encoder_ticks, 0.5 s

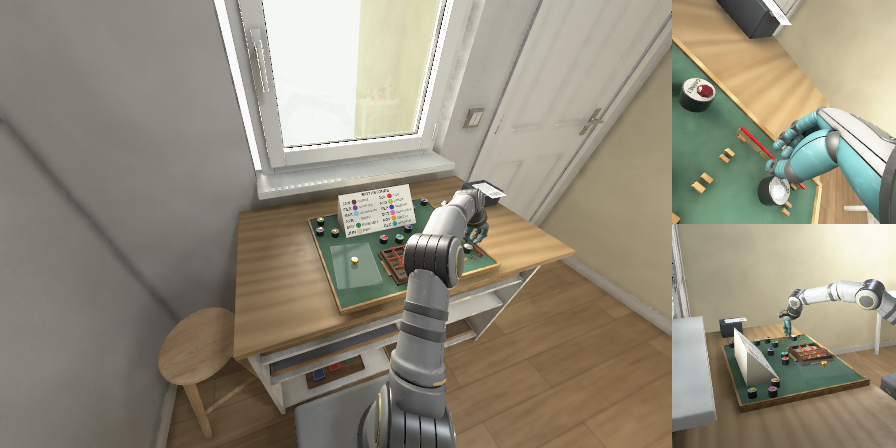R joints 27 46 -33 63 -2 48 44, 432 -468 44, 0 0 -100, 2 -100 0, 13, tips 13 27 104, 18 52 105, 3 52 105. Torso joints 385. Base. Camera 22 134 569, 75 -22 -63, -28 -96 0
2357,2569,1675,2760,2023,2596,2554,13,13,27,104,18,52,105,3,52,105,385,0,0,2048

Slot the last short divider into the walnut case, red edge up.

2355,2576,1675,2772,2023,2579,2560,3,13,32,104,18,48,105,4,46,105,385,0,0,2048
